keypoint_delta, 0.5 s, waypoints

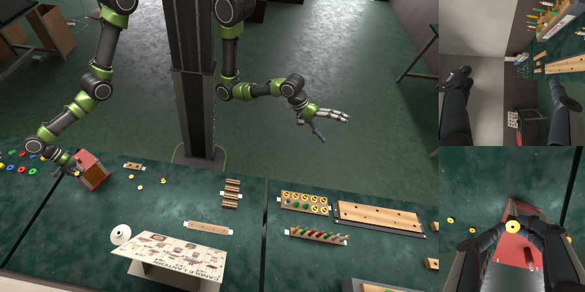R -670 992 532, -1 100 1, -99 -1 15, 16, tips 0 -18 145, 12 16 146, -12 16 146. L 461 664 562, 77 14 -62, -11 99 9, 126, tips 0 75 145, 12 -74 147, -12 -74 147. Base. Camera 1176, 2 81 58, 100 -3 0

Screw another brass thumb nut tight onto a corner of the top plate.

R499499498472499485530500515t500508497i500495499m500495498 L500500500500500500500500499 B500500500
